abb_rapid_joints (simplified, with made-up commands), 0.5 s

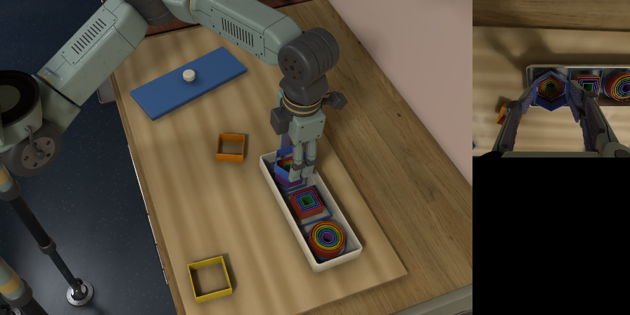R joints -30 114 81 94 65 97 -69, 693 -184 988, 0 0 -100, 3 -100 0, 61. Torso joints 605. Base. Camera 402 -672 1727, 21 56 -80, 94 -34 1
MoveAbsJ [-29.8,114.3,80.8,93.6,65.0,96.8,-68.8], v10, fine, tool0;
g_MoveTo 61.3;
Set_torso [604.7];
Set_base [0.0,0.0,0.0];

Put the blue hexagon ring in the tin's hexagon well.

MoveAbsJ [-30.0,113.4,81.6,94.8,65.8,95.7,-69.2], v20, fine, tool0;
g_MoveTo 57.5;
Set_base [-0.1,0.1,0.0];
